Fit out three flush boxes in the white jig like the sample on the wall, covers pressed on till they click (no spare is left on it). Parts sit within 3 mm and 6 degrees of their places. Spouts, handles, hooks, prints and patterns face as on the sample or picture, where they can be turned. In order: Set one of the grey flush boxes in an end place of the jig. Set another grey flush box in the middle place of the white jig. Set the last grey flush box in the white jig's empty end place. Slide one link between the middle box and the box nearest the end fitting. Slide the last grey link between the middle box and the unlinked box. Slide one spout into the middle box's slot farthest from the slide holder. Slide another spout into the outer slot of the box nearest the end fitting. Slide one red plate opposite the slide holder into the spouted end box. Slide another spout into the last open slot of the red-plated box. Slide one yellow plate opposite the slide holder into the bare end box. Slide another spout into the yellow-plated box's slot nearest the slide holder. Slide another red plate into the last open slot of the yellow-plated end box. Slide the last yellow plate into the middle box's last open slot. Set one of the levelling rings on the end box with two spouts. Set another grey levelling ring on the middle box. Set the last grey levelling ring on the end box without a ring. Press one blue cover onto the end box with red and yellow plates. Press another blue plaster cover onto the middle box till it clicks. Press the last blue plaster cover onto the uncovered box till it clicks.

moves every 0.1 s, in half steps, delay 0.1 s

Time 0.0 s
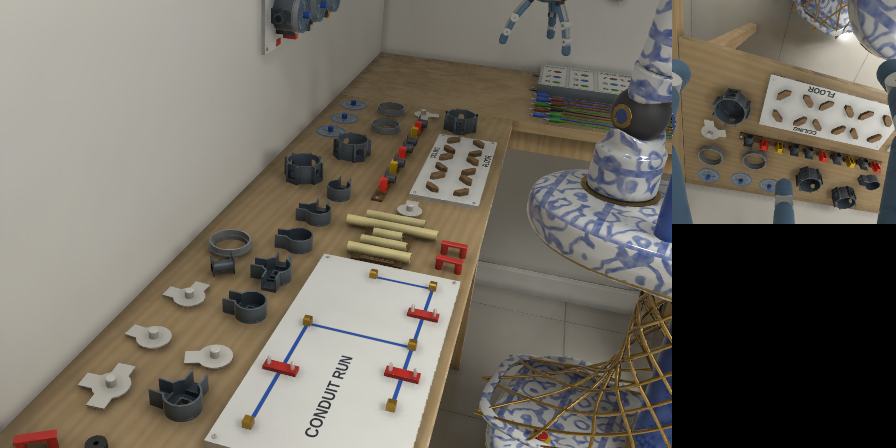C529 R622590648500600500447500415142t500418647i571541647m429541647e662524577

hold
R492512512500502500500t500506500i495497500m505497500
R477530528500504500500t500512500i490494500m510494500
R463546545500506500500i490494500m510494500
R455556555500506500500t500509499i491495499m509495499
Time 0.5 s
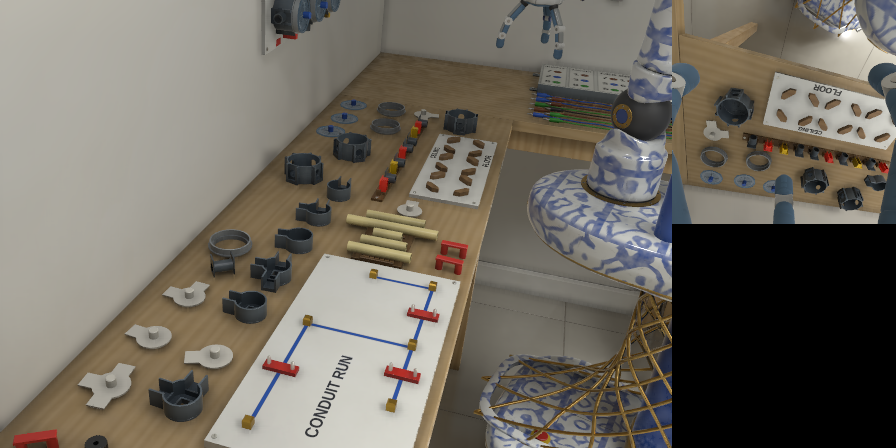C529 R618595653500600500445500417127t500429647i562536647m438536647e659523584

R452562560500508500500t500506500i491495500m509495500
R450564562502508500500t500505500i490495500m510495500
R450562560502508502500t500506500i491495500m509495500
R450562560502508502500t500507500i496498500m504498500
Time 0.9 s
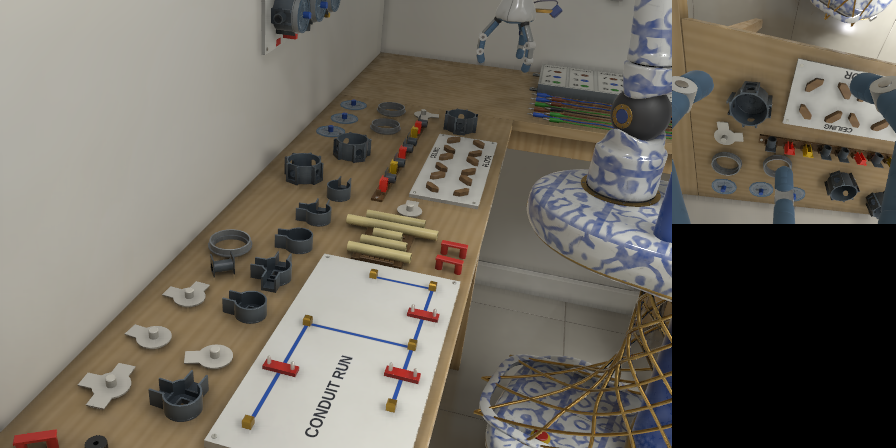C529 R606610667500600499440500420103t500437647i550529647m450529647e650525600

R452564560502508500500t500508500i497498500m503498500
R454564559502508500500t500502501i492495500m508495500
R458568552502506502500t500519499i469482494m531482494
R464574543500506502500t500501500i501500500m499500500
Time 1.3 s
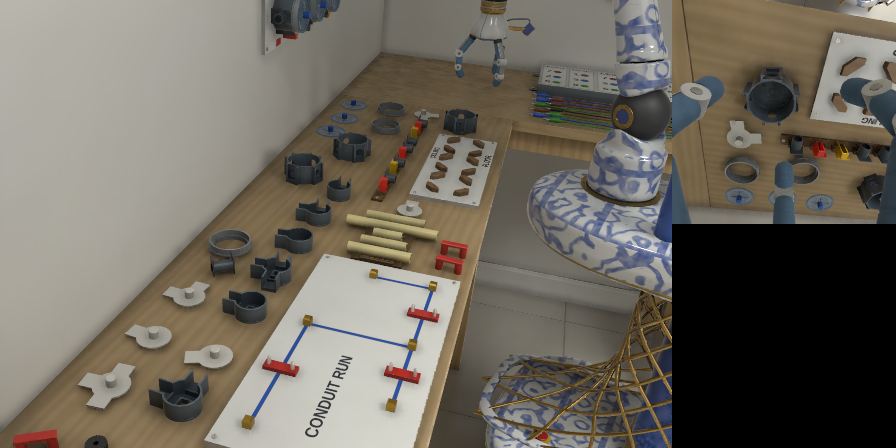C529 R596624678501600499436500423070t500449647i534520645m466520645e641532615

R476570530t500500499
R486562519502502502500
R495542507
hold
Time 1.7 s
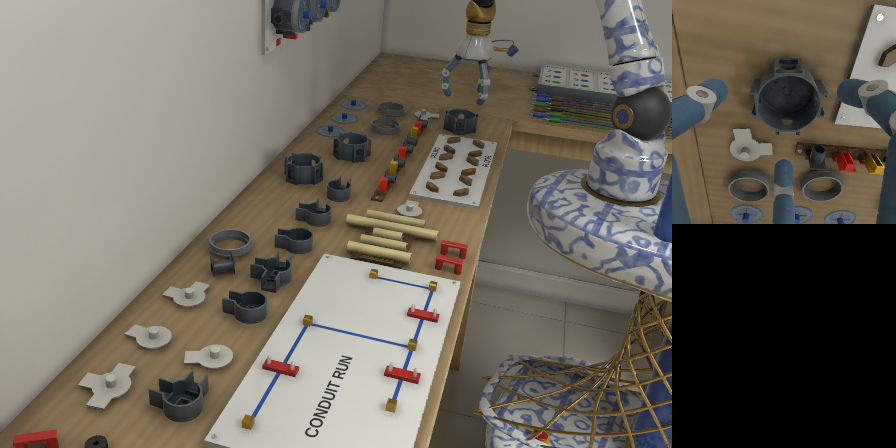C529 R594635682500600500435500424094t500444646i548527647m452527647e636537623

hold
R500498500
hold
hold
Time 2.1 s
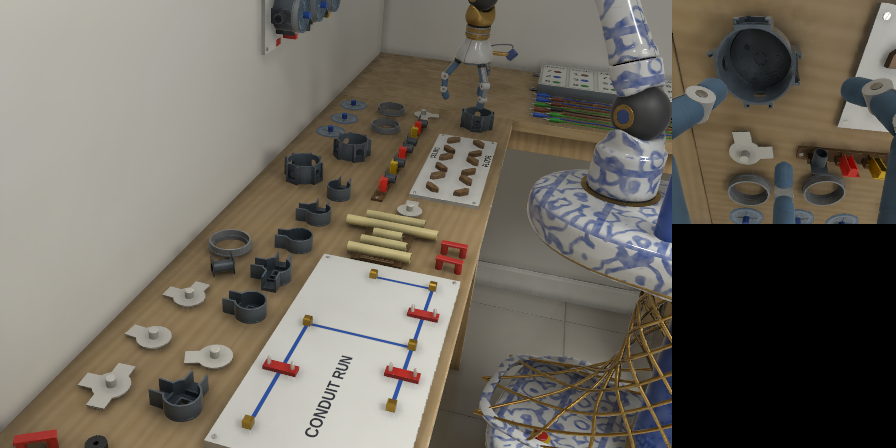C529 R594635682500600500434500424096t500444646i549528647m451528647e636537623

R500500500
R514502509
R540506522
R553516527
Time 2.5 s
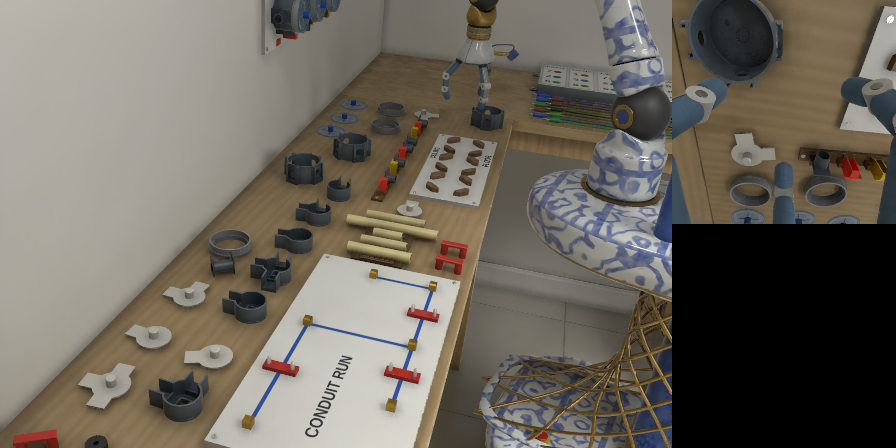C529 R599636685500600500434500425096t500444646i549528647m451528647e638537624

R546528523500502500500
R528528514
R514514507
hold
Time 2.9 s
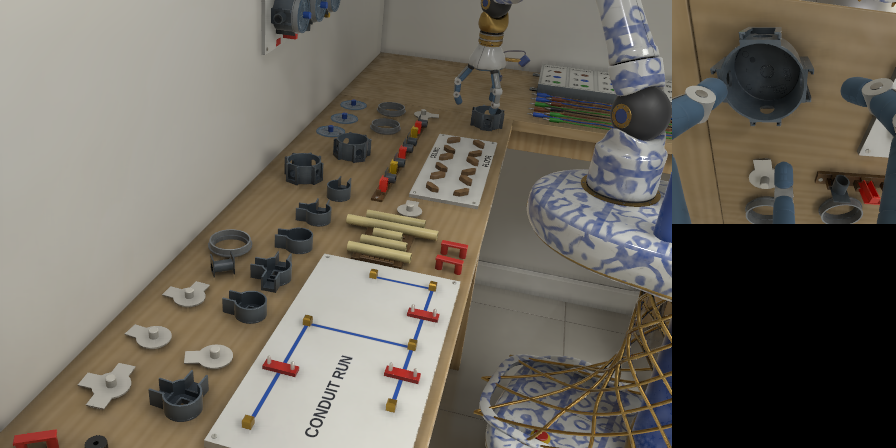C529 R604641688500600500434500425096t500444646i549528647m451528647e639538626

R500500500
hold
R507494505
R523486509
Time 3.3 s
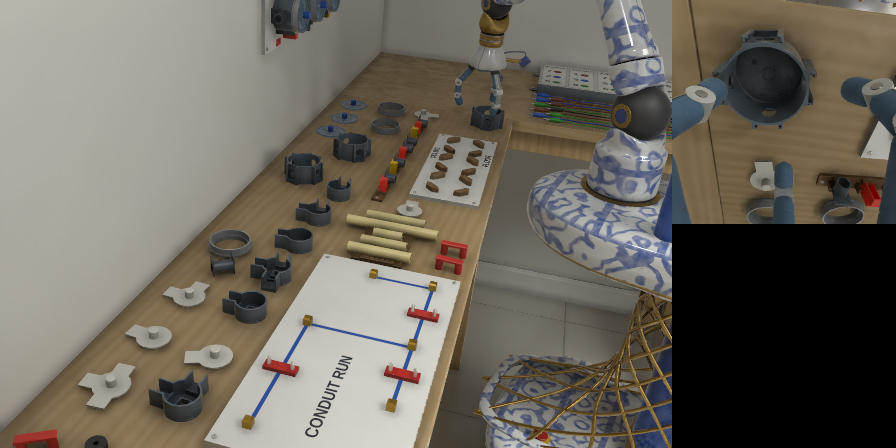C529 R605640688500600500434500425096t500444646i549528647m451528647e639538626

R530488514
R527504512
R516512509
R507508505
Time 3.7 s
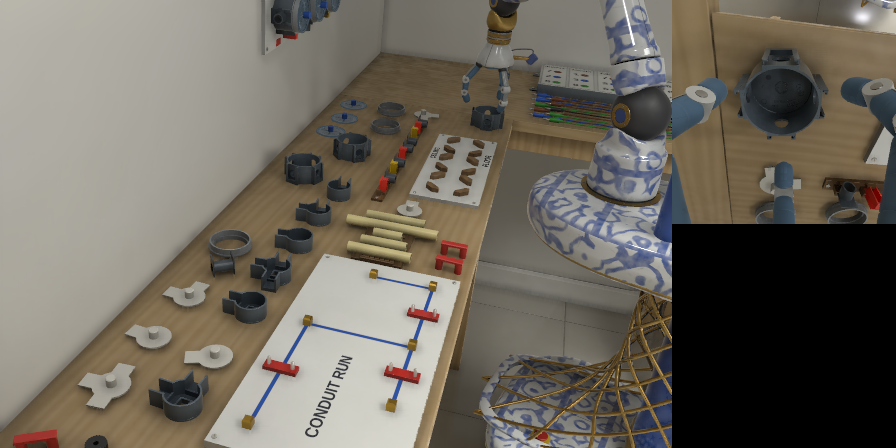C529 R609641690500600500434500425096t500444646i549528647m451528647e641538627

hold
hold
R502518500t500504500i498499500m502499500
R502534500t500506500i496498500m504498500
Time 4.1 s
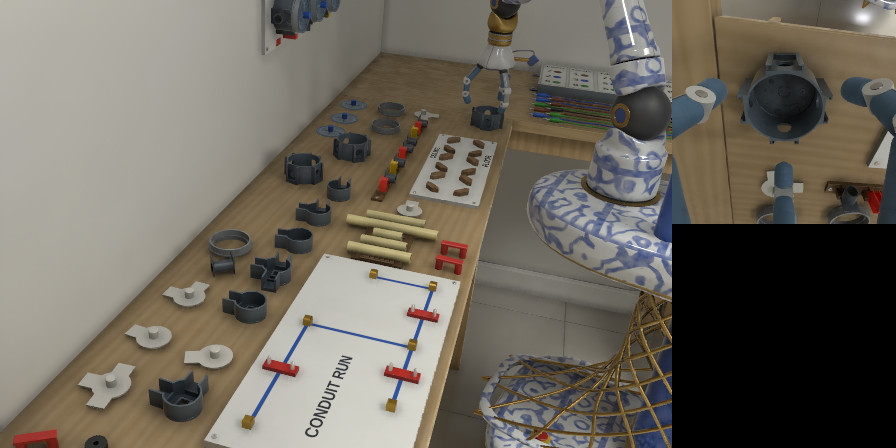C529 R610642690500600500434500425095t500445646i548528647m452528647e641538628

R502542502
R500534500t500505500i496498500m504498500
R500522500t500504500i496498500m504498500
Rt500504500i496498500m504498500
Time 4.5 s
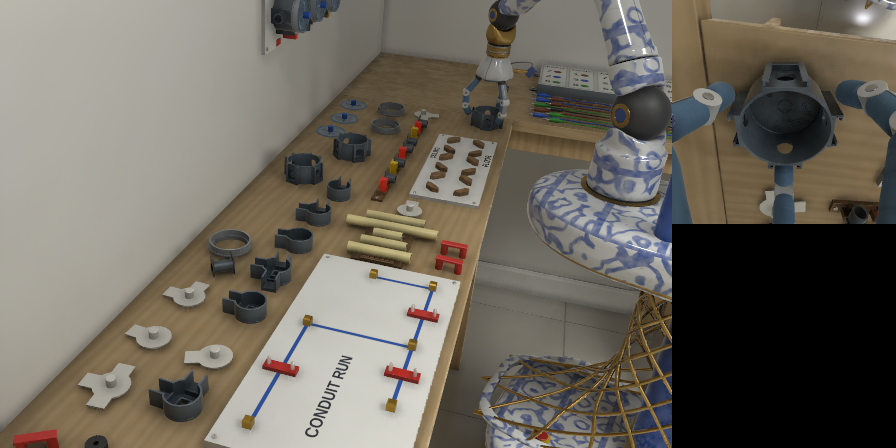C529 R610649691500600500434500425084t500452646i544525647m456525647e640540631

Rt500505500i496498500m504498500
Rt500505500i496498500m504498500
Rt500505500i496497500m504497500
Rt500505500i496497500m504497500
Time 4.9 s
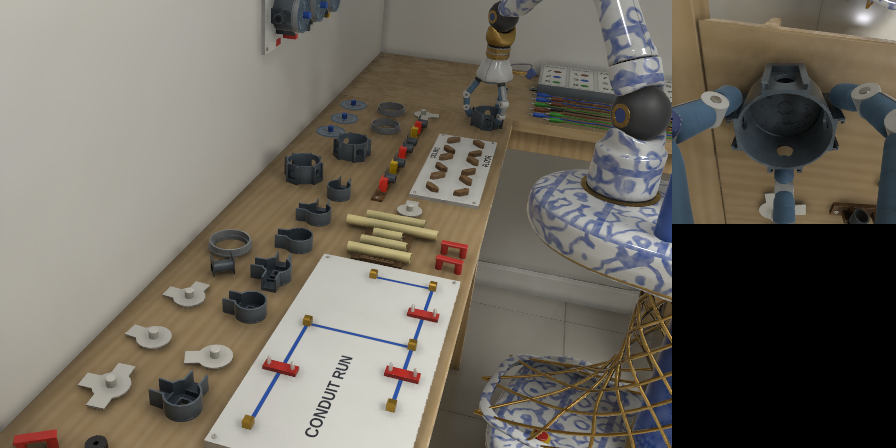C529 R610649691500600500434500425072t500458646i539522647m461523647e640540631

Rt500505500i496497500m504497500
Rt500499500i495498500m501500500
Rt500499500i495498500
Rt500504499i495497499m506497499
Rt500512498i487493497m515492497
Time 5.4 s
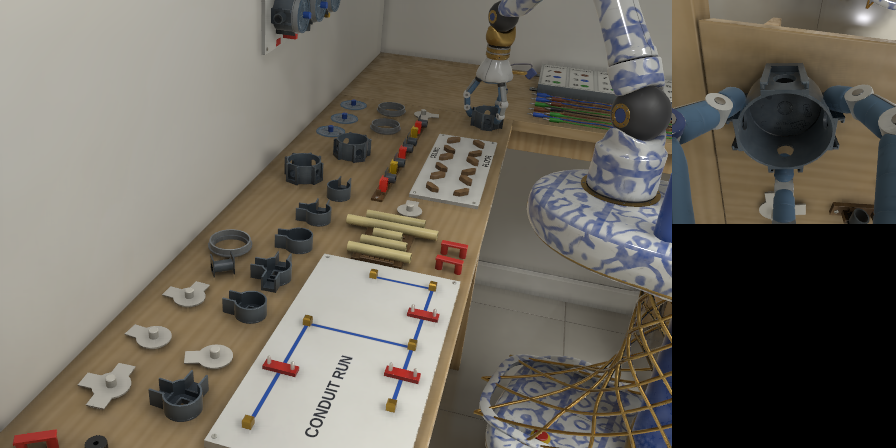C529 R610649691500600500434500425068t500459646i536520647m462522647e640540631

Rt500518495i480489493m522487493
R500494500t500518495i478488492m523487493
R500470500i479488493
R500442498
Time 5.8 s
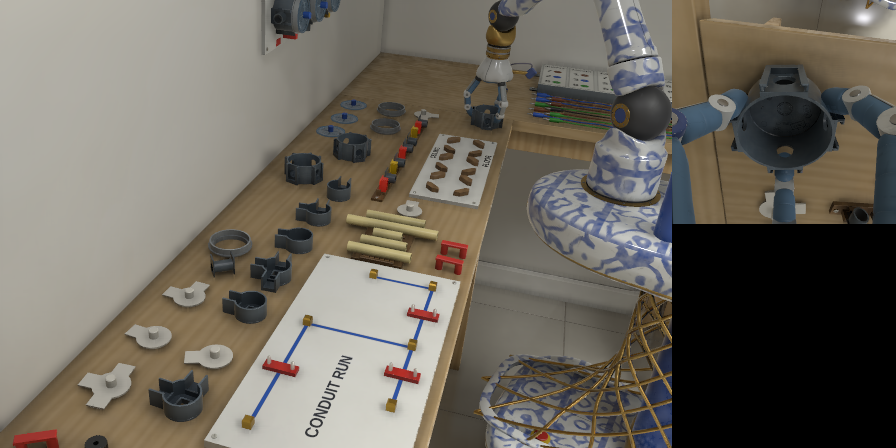C529 R610647691500600500434500425065t500461646i535520646m463522646e641540630

R495426487t500516496
R488428472
R474448438500502500500
R463472408
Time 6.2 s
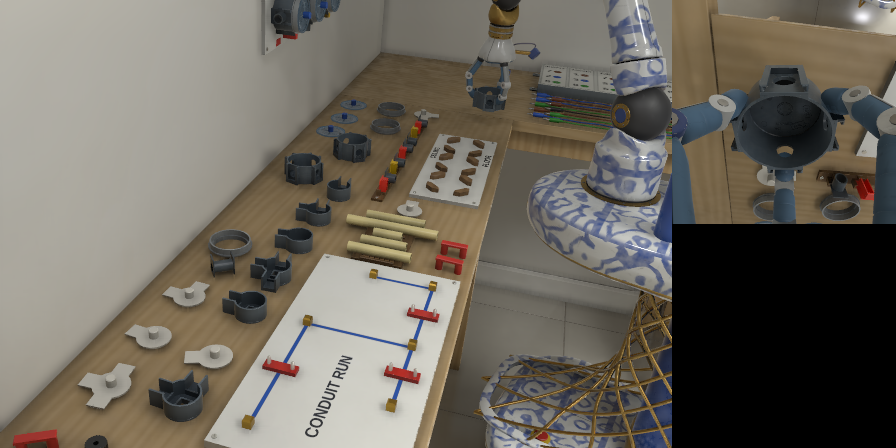C529 R607633684500600501433500425065t500461646i535520646m463522646e643533620

R456488391498504500500
R454496385498504500500
R454500385498504500500
R452500384498504500500
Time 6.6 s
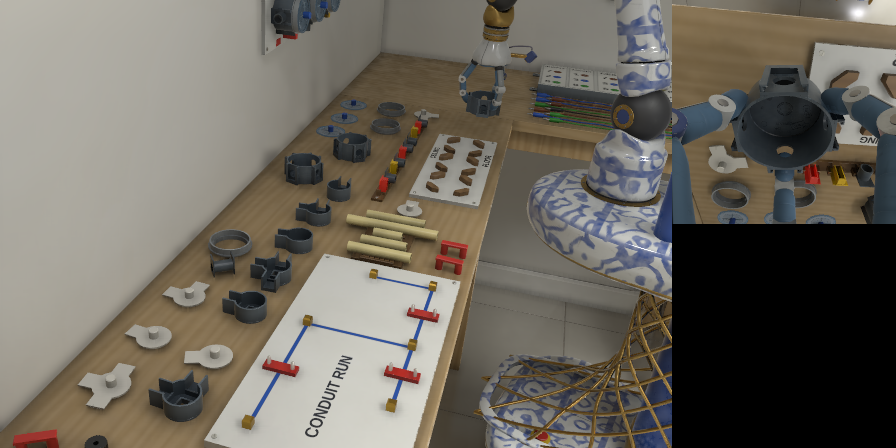C529 R597632657500600501431500428065t500461646i535520646m463522646e644528606

R452500384
R452500384498504500500
R451500382i479490494
R452500384500504500500
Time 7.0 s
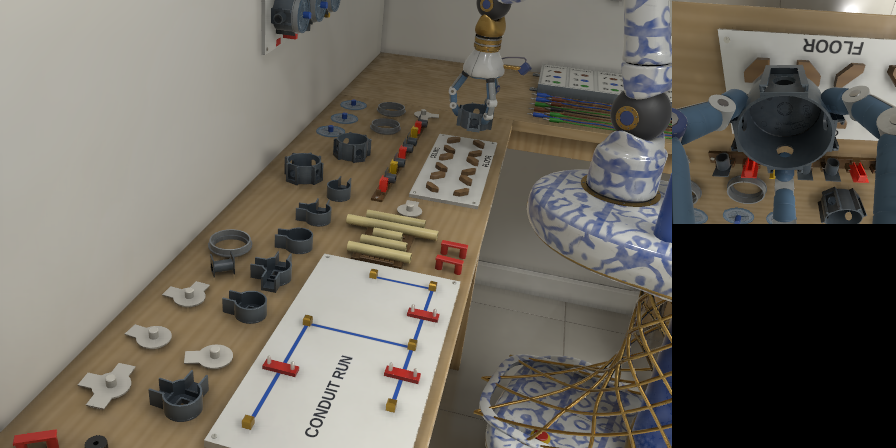C529 R588632632500600501429500429065t500461646i534520646m463522646e646525596

R452500386500504500500
R452500386498504500500
R452500384
R454502385498504500500
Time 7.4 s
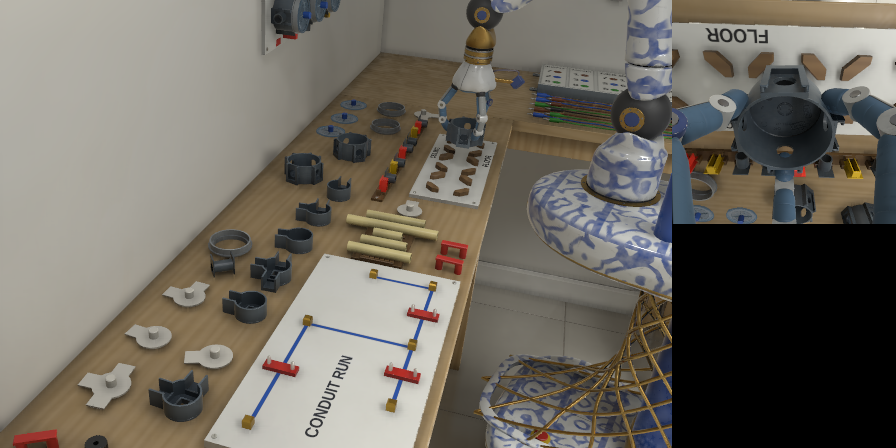C529 R578632608500600502427501431065t500462646i534520646m463522646e645525591

R456512393
R460526404498504500500
R475542442
R489548476
